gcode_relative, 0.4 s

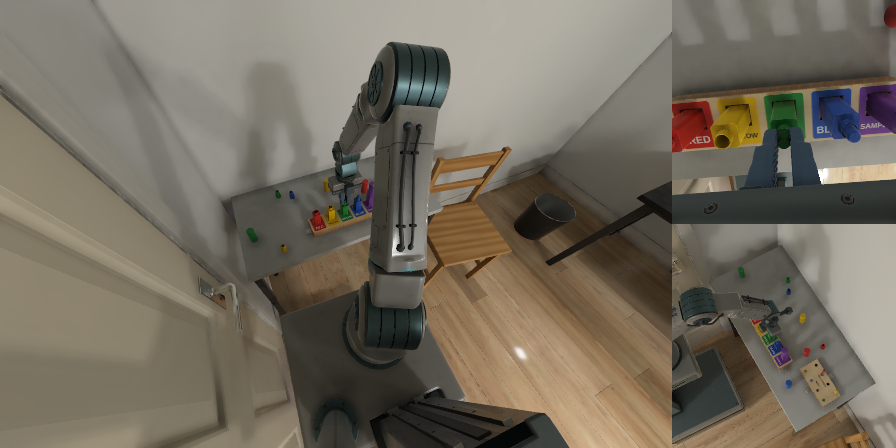R 516 -87 113, 0 0 -100, 7 -100 0, 11. Base. Head -19 55. Camera -8 127 774, 54 -18 -82, -32 -95 0

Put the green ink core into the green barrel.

G91 G1 X-0.3 Y0.2 Z-0.3 A0.0 B0.0 C0.0 S24.6
